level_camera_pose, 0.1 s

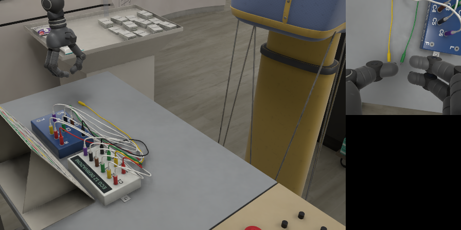R -363 680 1323, 14 98 -15, -68 -1 -73, 16, tips 0 -20 158, 15 19 160, -15 18 160. Base. Camera 836, 2 54 84, 100 -3 0
R409670581514598485432499427016t500500500i500500500m500500500 B500500500

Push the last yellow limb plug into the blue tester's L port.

R414681590503600498432500426016t500500501
